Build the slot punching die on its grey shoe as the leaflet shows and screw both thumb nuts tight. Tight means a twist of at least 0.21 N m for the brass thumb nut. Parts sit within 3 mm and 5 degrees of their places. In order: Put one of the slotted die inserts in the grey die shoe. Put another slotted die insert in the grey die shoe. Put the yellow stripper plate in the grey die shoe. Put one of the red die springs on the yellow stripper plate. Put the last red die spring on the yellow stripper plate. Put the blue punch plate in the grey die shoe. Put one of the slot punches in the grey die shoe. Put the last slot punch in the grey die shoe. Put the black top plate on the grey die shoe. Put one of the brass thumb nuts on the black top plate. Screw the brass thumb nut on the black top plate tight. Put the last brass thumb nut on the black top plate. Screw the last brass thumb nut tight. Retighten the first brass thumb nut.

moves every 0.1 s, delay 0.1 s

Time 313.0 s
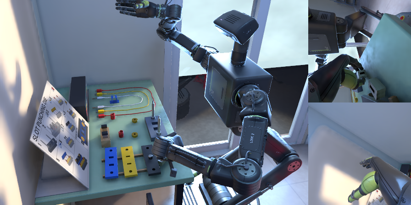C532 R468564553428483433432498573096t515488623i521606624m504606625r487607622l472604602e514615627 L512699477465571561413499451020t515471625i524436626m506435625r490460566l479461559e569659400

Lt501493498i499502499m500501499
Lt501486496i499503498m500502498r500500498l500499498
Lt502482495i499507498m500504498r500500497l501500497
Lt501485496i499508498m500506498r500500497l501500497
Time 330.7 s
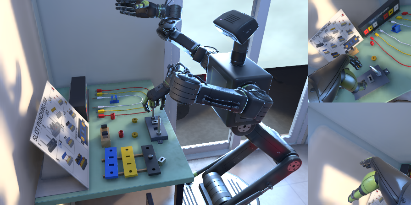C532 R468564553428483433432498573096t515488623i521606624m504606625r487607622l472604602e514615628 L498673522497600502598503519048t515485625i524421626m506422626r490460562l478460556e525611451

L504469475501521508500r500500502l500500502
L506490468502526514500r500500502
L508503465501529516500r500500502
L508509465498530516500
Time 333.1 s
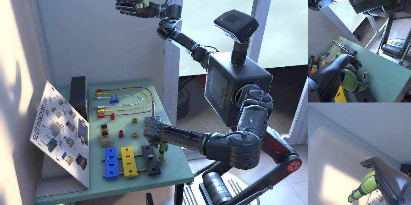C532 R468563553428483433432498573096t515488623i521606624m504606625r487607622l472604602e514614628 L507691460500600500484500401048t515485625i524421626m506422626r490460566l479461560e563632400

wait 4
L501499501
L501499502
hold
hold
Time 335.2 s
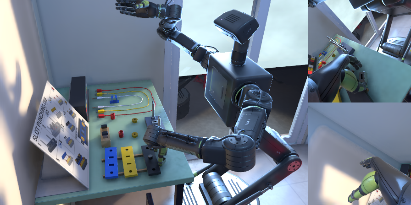C532 R468564553428483433432498573096t515488623i521606624m504606625r487607622l472604602e514614628 L506699462499600500483500401049t515486625i524421626m506422626r490460566l479461560e560635401

L506499506
L505498506
hold
hold
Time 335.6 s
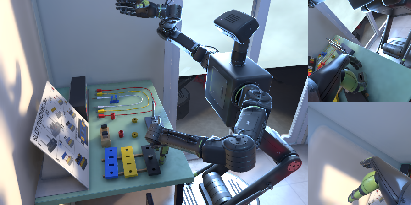C532 R468563553428483433432498573096t515488623i521606624m504606625r487607622l472604602e514614628 L508699465499600500483500401049t515486625i524421626m506422626r490460566l479461560e561635401

hold
L501499499500506500500
L500499497500511500500e491498505
L499499497500514500500
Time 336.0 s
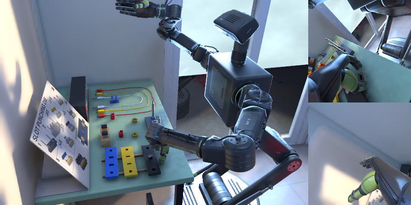C532 R468563553428483433432498573096t515488623i521606624m504606625r487607622l472604602e514614628 L508698465499600500480500402049t515485625i524421626m506422626r490460566l479461560e560636401

L500499498500513500500
L501499500500508500500
L501499500500503500500
hold
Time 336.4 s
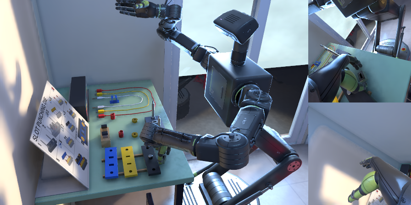C532 R468564553428483433432498573096t515488623i521606624m504606625r487607622l472604602e514614628 L507698464499600500463500407049t515485625i524421626m506422626r490460566l479461560e556635403

hold
L500490500500498500500t500499500i500501500m500501500
L500482500500497500500t500494499i500504499m500503499l500500499
L501480500500497500500t500499500i500501500m500501500l500499500
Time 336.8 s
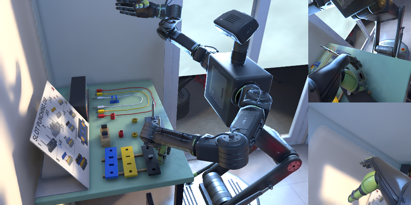C532 R468564553428483433432498573096t515488623i521606624m504606625r487607622l472604602e514614628 L507697464499600500464500407048t515485625i524421626m506422626r490460566l479461560e556635403

L502485500500498500500t500494499i500503499m500503499
L501490500t500501500i500500501m501500500
L501494500500499500500i500501500m500499500
Li500499500m500499500l500501500
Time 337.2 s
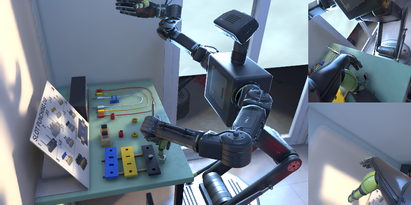C532 R468563553428483433432498573096t515488623i521606624m504606625r487607622l472604602e514614628 L507691464499600500467500406041t515480624i524424625m506425625r490460566l479460560e558633402

L501498501
hold
hold
hold
L499505498
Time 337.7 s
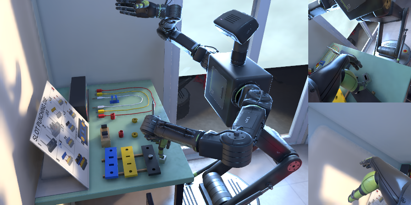C532 R468564553428483433432498573096t515488623i521606624m504606625r487607622l472604602e514614628 L508690464499600500467500405044t515483624i524423625m506424625r490460566l479461560e558633402

L498511497e498502501
L499513498e498502501
L500512500
L501510500
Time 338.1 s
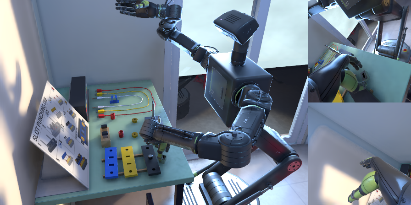C532 R468564553428483433432498573096t515488623i521606624m504606625r487607622l472604602e514615628 L507695463499600500467500406044t515483624i524423625m506424625r490460566l479461560e557633402

L501506500
L501502500
L501501500
hold
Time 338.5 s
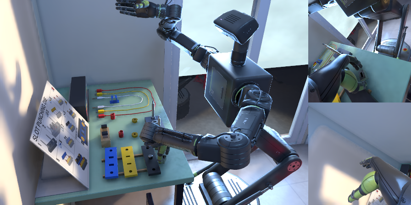C532 R468563553428483433432498573096t515488623i521606624m504606625r487607622l472604602e514614628 L507697463499600500467500405044t515483624i524423625m506424625r490460566l479461560e557635403

hold
hold
L501501500t500495500i500505500m500504500
L501503500
Lt500495500i500505500m500504500
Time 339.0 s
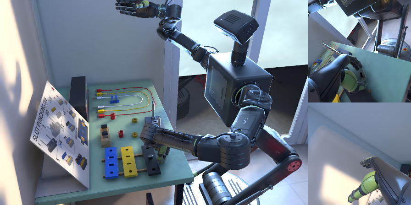C532 R468563553428483433432498573096t515488623i521606624m504606625r487607622l472604602e514614628 L507698463499600500467500406039t515480624i524426625m506426625r490460566l479461560e557635403

Lt500496500i500505500m500504500
Lt500497500i500505500m500504500
Lt500496500i500505500m500504500
Lt500496500i500505500m500504500
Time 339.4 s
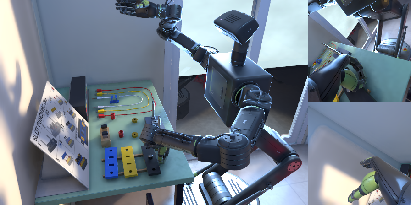C532 R468564553428483433432498573096t515488623i521606624m504606625r487607622l472604602e514614628 L507699463499600500467500405030t515476624i524432625m506431625r490460566l479461560e557635402

Lt500501500i499500500m500504500
Lt500499500i500501500m500499500
Lt500493498i500504499m500501499
Lt501487497i499507498m500504498r500500497l501500498
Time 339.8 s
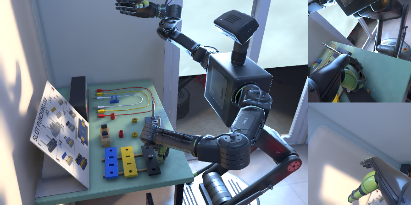C532 R468564553428483433432498573096t515488623i521606624m504606625r487607622l472604602e514615628 L507699463499600500467500406028t515476625i524433626m506433625r490460566l479461560e557635403

Lt501484496i499508498m500507498
Lr500500497l501499497
Lr500500497
L501497500r500500497l501500497
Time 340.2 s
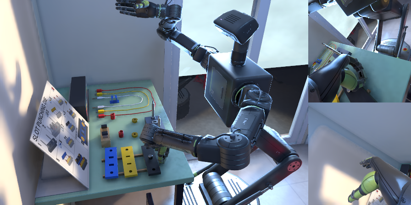C532 R468564553428483433432498573096t515488623i521606624m504606625r487607622l472604602e514615628 L507699463499600500467500406025t515474624i524434625m507433625r490460563l479461557e557635403

L501488500t502486497r500500497l500500498
L501477501
L501466503499496500500m499506498r500499497l500500498
L500458507499491500500e507481498
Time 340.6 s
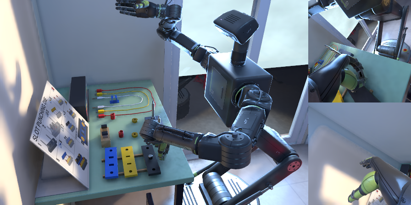C532 R468564553428483433432498573096t515488623i521606624m504606625r487607622l472604602e514614628 L507692463499600500468500405025t515474624i524434626m507433625r490460559l479460554e558634402

L500458515500482503500e513478496
L500464522501473507500r499499499l500499499
L500474524503469511500
L500482524504469514500
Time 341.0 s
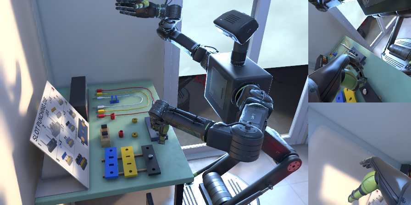C532 R468564553428483433432498573096t515488623i521606624m504606625r487607622l472604602e514615628 L506676470492600499499499400025t515474624i524434626m506433625r490459557l479460552e563626401

L500487522506471514500i499508498r500499499l500499499
L500489521508473512500e516490496
L500490521509474509500e508488500
L500491521510476506500e499492503
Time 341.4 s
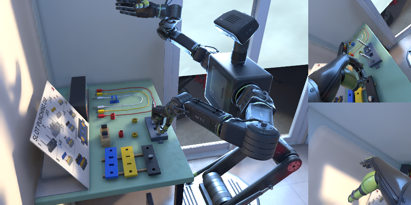C532 R468563553428483433432498573096t515488623i521606624m504606625r487607622l472604602e514615628 L505671480474597501539511409025t515474624i524434626m506433625r490458556l478459551e571622398

L500491521510476503500e490502503
L498489522510473499500e477508506
L496488524511470496500
L495487525510468494500
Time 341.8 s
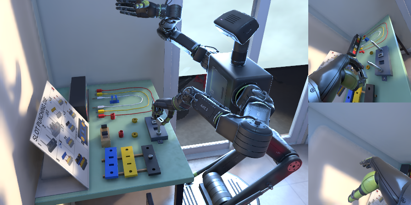C532 R468563553428483433432498573096t515488623i521606624m504606625r487607622l472604602e514615628 L504667489471596504570524432025t515474624i524434626m506433625r490458556l478459551e567621400

L496487526508468490500
L496487526505468487500
L495488525502469485500
L496489525500469486500e465467555
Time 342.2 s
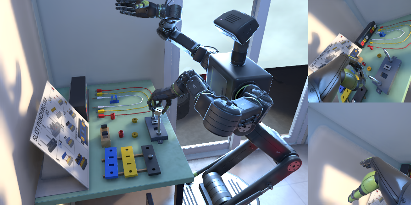C532 R468564553428483433432498573096t515488623i521606624m504606625r487607622l472604602e514614628 L502662500485599503595515474025t515474624i524434626m506433625r490458556l478459551e548614414

L497493525499468489500e470470558
L498509522499471493500e474484553
L499528517500478498500
L500540509500487500500
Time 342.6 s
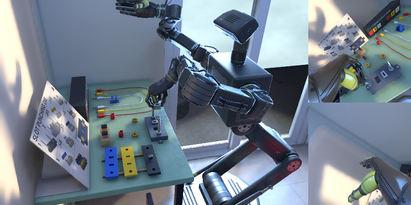C532 R468564553428483433432498573096t515488623i521606624m504606625r487607622l472604602e514614628 L501664510499600499598502518025t515474624i524434626m506433625r490458556l478459551e534603437

L500545502
L501543499
L502535499e491517506
L502526500
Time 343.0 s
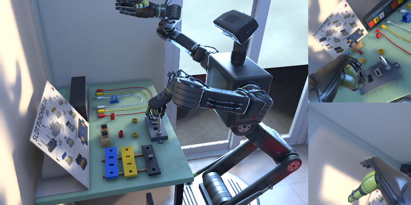C532 R467564553428483433432498573096t515488623i521606624m504606625r487607622l472604602e514614628 L500682512498600499597502525025t515474624i524434626m506434625r490458556l478459551e526612444

L505525500
L507524499
L505512496
hold
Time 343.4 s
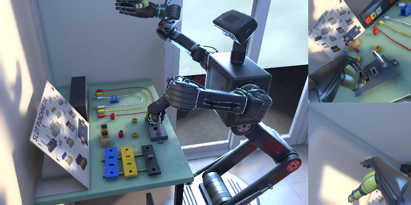C532 R467564554428483433432498573096t515488623i521606624m504606625r487607622l472604602e514614628 L499689513499600497597501524025t515474624i524434626m506434625r490458556l479458551e524615447

L504502496
hold
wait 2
L505501494503499501500
L507503493504500502500
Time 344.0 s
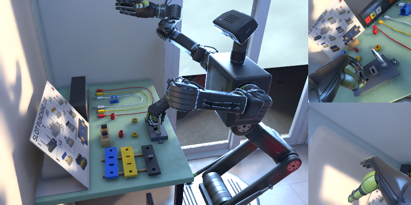C532 R467564553428483433432498573096t515488623i521606624m504606625r487607622l472604602e514614627 L499690513499600497597502524025t515474624i524434626m506434625r490458556l479458550e524616447

L507504493
L506506492502499501500
L506507493
L506508493
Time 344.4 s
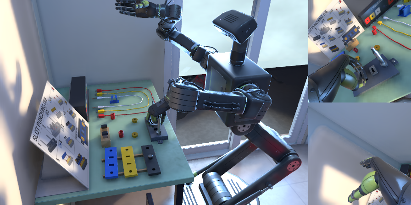C532 R467564554428483433432498573096t515488623i521606624m504606625r487607622l472604602e514614627 L500691513498600499597502522025t515474624i524434626m506434625r490458556l479458550e524617446

L505508493
L506508493
L506509493
L506511493
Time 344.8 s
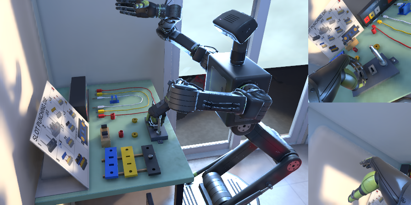C532 R468564553428483433432498573096t515488623i521606624m504606625r487607622l472604602e514614627 L500692512498600498597502522025t515474624i524434626m506434625r490458556l479458550e524618446

hold
hold
L506505493
L506501493
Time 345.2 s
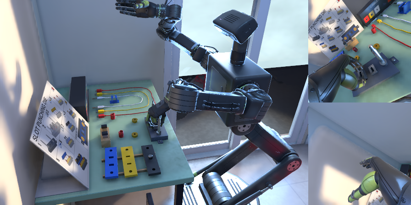C532 R468564553428483433432498573096t515488623i521606624m504606625r487607622l472604602e514614627 L500693512499600497598502522025t515474624i524434626m506434625r490458556l479458550e523618447

L506499493
L506497493
L505496493
hold
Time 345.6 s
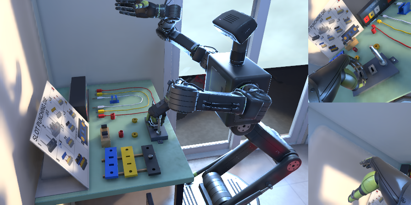C532 R467564553428483433432498573096t515488623i521606624m504606625r487607622l472604602e514614627 L500692512499600498598501522025t515474624i524434626m506434625r490458557l479458551e524618446

L505497493
hold
L505497493
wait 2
L506497491502498503500
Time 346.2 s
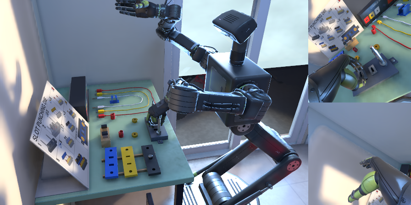C532 R467564553428483433432498573096t515488623i521606624m504606625r487607622l472604602e514614627 L500692513499600499597501522025t515474624i524434626m506434625r490458557l479458551e524618445

L506497490
L506500490
L506502490
L506503490
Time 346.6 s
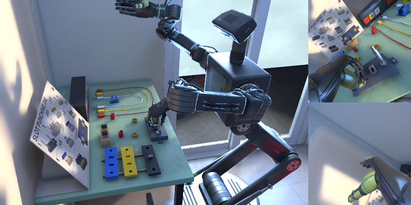C532 R467564554428483433432498573096t515488623i521606624m504606625r487607622l472604602e514614627 L500692512498600499598502522025t515474624i524434626m506434625r491458557l480458551e524618445

L506505490e500503497
L506506491e500503497
L507507491
L507507491
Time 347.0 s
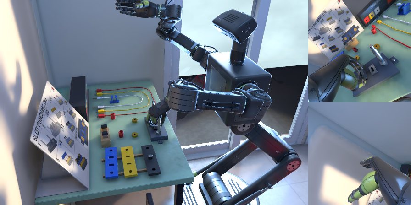C532 R468564554428483433432498573096t515488623i521606624m504606625r487607622l472604602e514614627 L500692512498600498598503522025t515474624i524434626m506434625r491458557l480458551e524617446

hold
hold
L507502491
L507498491
L507496491
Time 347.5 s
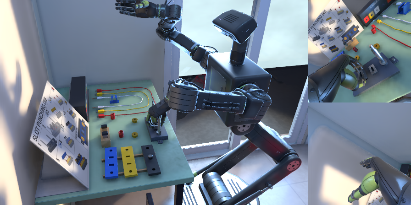C532 R467564553428483433432498573096t515488623i521606624m504606625r487607622l472604602e514614627 L500692512499600497598502522025t515474624i524434626m506434625r491458557l480458551e524617446

L506495491
L506494490
L506494490
hold
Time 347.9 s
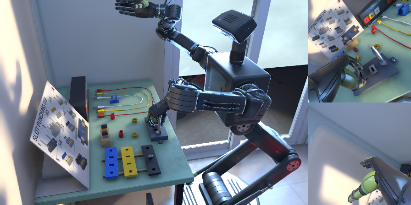C532 R467564554428483433432498573096t515488623i521606624m504606625r487607622l472604602e514614627 L500691512499600499598502522025t515474624i524434626m506434625r491458557l480458552e524617445

L506495490
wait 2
L506496489502497504500
L506497489502496504500
L507499489
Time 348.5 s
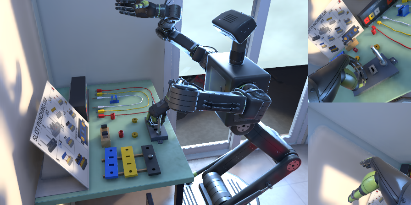C532 R467564554428483433432498573096t515488623i521606624m504606625r487607622l472604602e514614627 L500691512498600499598502521025t515474624i524434626m506434625r491458557l480458552e524617445

L507501489
L507503489
L507504489
L507505489
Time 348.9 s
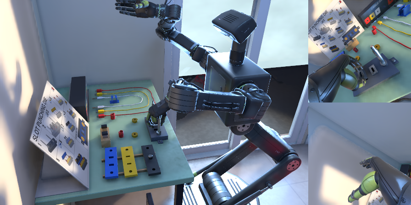C532 R467564554428483433432498573096t515488623i521606624m504606625r487607622l472604602e514614627 L500691512497600498597503522025t515474624i524434626m506434625r491458557l480458551e524617445

L507507489
hold
hold
L504500498503498501500
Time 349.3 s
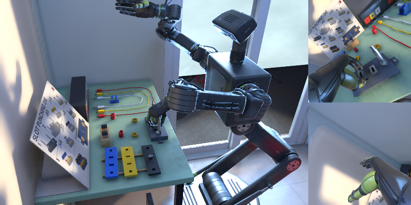C532 R467564554428483433432498573096t515488623i521606624m504606625r487607622l472604602e514614627 L500692512497600497597504522025t515474624i524434626m506434625r491458556l480458551e524617446

L501494505502500500500
L500484506e501492504
L500473504e505484500
L500463502502500502500e509480494
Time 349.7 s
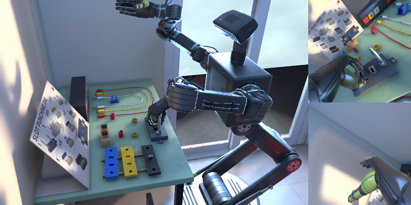C532 R468563552428483433432498573096t515488623i521606624m504606625r487607622l472604602e514614627 L500689513499600497598502522025t515474624i524434626m506434625r490458557l479458551e524616448

L500457500501504501500e513478488
L501462498500517500500e516484476
L502472497500530500500e518494465
L502483497500537499500e518504460
